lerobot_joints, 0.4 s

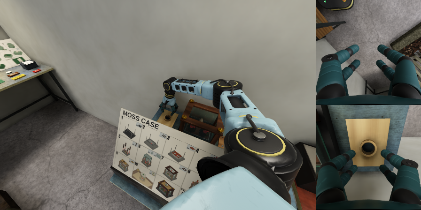R joints 69 60 -88 66 87 -70 -18, 509 -459 99, 0 0 -100, 91 41 0, 50, tips 18 -33 131, 19 33 131, -19 33 131, -19 -33 131. L joints 124 76 -123 103 -82 88 109, 444 393 297, 1 0 -100, 10 100 0, 36, tips 19 26 131, 19 -26 131, -19 -26 131, -19 26 131. Torso joints 794. Base. Head -39 44. Camera 118 -52 698, 56 -45 -70, -62 -78 0
{"right_j1.pos": 68.5, "right_j2.pos": 60.5, "right_j3.pos": -88.1, "right_j4.pos": 66.3, "right_j5.pos": 86.8, "right_j6.pos": -70.2, "right_j7.pos": -17.9, "right_grip.pos": 44, "right_thumb_x.pos": 18.4, "right_thumb_y.pos": -33.2, "right_thumb_z.pos": 131.1, "right_index_x.pos": 18.6, "right_index_y.pos": 32.5, "right_index_z.pos": 131.3, "right_middle_x.pos": -18.6, "right_middle_y.pos": 32.7, "right_middle_z.pos": 131.1, "right_ring_x.pos": -18.6, "right_ring_y.pos": -32.7, "right_ring_z.pos": 131.0, "left_j1.pos": 124.5, "left_j2.pos": 76.1, "left_j3.pos": -122.9, "left_j4.pos": 103.5, "left_j5.pos": -82.4, "left_j6.pos": 88.5, "left_j7.pos": 109.4, "left_grip.pos": 32, "left_thumb_x.pos": 18.8, "left_thumb_y.pos": 25.6, "left_thumb_z.pos": 131.2, "left_index_x.pos": 18.6, "left_index_y.pos": -26.2, "left_index_z.pos": 131.0, "left_middle_x.pos": -18.6, "left_middle_y.pos": -26.1, "left_middle_z.pos": 131.3, "left_ring_x.pos": -18.6, "left_ring_y.pos": 25.7, "left_ring_z.pos": 131.0, "t1.pos": 794.1, "forward.pos": 0.0, "left.pos": 0.0, "turn_left.pos": 0.0, "pan.pos": -38.7, "tilt.pos": 44.1}

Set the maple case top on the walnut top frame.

{"right_j1.pos": 66.7, "right_j2.pos": 59.4, "right_j3.pos": -88.4, "right_j4.pos": 64.7, "right_j5.pos": 86.8, "right_j6.pos": -67.9, "right_j7.pos": -18.3, "right_grip.pos": 44, "right_thumb_x.pos": 18.3, "right_thumb_y.pos": -33.3, "right_thumb_z.pos": 131.1, "right_index_x.pos": 18.6, "right_index_y.pos": 32.6, "right_index_z.pos": 131.2, "right_middle_x.pos": -18.6, "right_middle_y.pos": 32.8, "right_middle_z.pos": 131.0, "right_ring_x.pos": -18.6, "right_ring_y.pos": -32.9, "right_ring_z.pos": 131.0, "left_j1.pos": 124.5, "left_j2.pos": 76.0, "left_j3.pos": -122.9, "left_j4.pos": 103.4, "left_j5.pos": -82.3, "left_j6.pos": 88.5, "left_j7.pos": 109.4, "left_grip.pos": 32, "left_thumb_x.pos": 18.8, "left_thumb_y.pos": 25.6, "left_thumb_z.pos": 131.1, "left_index_x.pos": 18.6, "left_index_y.pos": -25.8, "left_index_z.pos": 130.9, "left_middle_x.pos": -18.6, "left_middle_y.pos": -25.9, "left_middle_z.pos": 131.2, "left_ring_x.pos": -18.6, "left_ring_y.pos": 25.3, "left_ring_z.pos": 130.9, "t1.pos": 794.0, "forward.pos": -0.1, "left.pos": -0.1, "turn_left.pos": 0.0, "pan.pos": -38.6, "tilt.pos": 44.1}
